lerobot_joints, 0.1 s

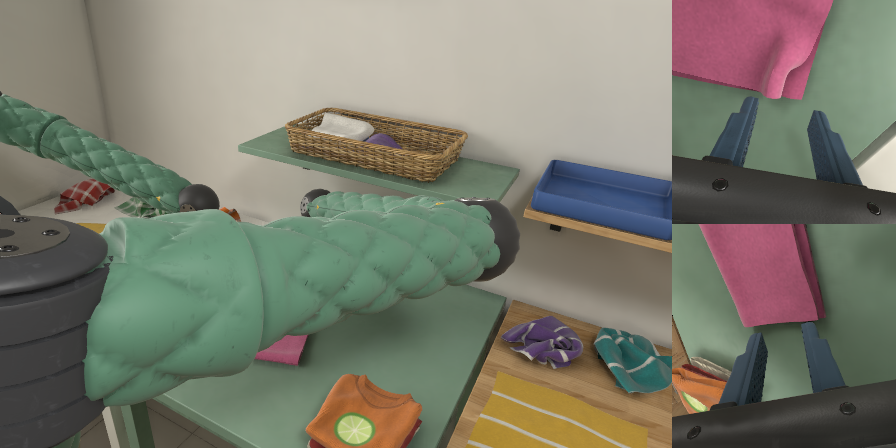R joints 79 23 -102 83 -77 92 -46, 736 -44 887, -48 -11 -87, 84 23 -49, 31. L joints 83 45 -109 116 -105 67 94, 644 147 896, -1 -8 -100, -35 93 -7, 43. Torso joints 795. Base. Camera -31 -546 1558, 77 43 -46, 50 -87 3
{"right_j1.pos": 78.7, "right_j2.pos": 23.4, "right_j3.pos": -102.5, "right_j4.pos": 83.0, "right_j5.pos": -77.4, "right_j6.pos": 91.7, "right_j7.pos": -45.7, "right_grip.pos": 28, "left_j1.pos": 82.8, "left_j2.pos": 45.3, "left_j3.pos": -108.8, "left_j4.pos": 115.9, "left_j5.pos": -104.6, "left_j6.pos": 66.8, "left_j7.pos": 94.1, "left_grip.pos": 39, "t1.pos": 794.9, "forward.pos": 0.0, "left.pos": 0.0, "turn_left.pos": 0.0}

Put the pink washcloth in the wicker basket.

{"right_j1.pos": 79.7, "right_j2.pos": 24.1, "right_j3.pos": -102.7, "right_j4.pos": 85.2, "right_j5.pos": -78.6, "right_j6.pos": 89.6, "right_j7.pos": -36.8, "right_grip.pos": 34, "left_j1.pos": 83.8, "left_j2.pos": 46.9, "left_j3.pos": -108.6, "left_j4.pos": 117.2, "left_j5.pos": -103.8, "left_j6.pos": 67.8, "left_j7.pos": 92.3, "left_grip.pos": 40, "t1.pos": 794.9, "forward.pos": 0.0, "left.pos": -0.1, "turn_left.pos": 0.0}
